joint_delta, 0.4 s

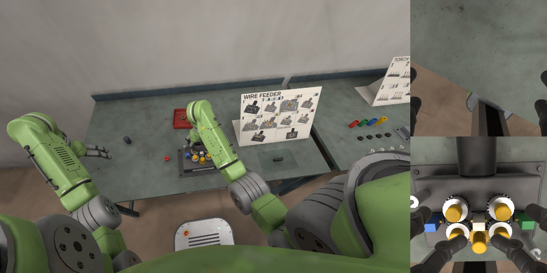R joints -21 -10 58 59 128 137 -120, 477 -43 134, 1 0 -100, -1 -100 0, 99, tips 18 -57 147, 18 57 147, -18 21 147, -18 -21 147. L joints 34 -19 81 51 120 148 -155, 419 424 205, 0 0 -100, 49 -87 0, 126, tips 18 74 147, 18 -74 147, -18 -74 147, -18 74 147. Torso joints 843. Base. Head -8 58. Camera 101 -8 825, 52 -8 -85, -14 -99 0

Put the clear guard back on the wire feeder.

R531472523515483524508472t500518500i500488500m500505500r500495500 L500499501501500500500500 B500500500 E499499
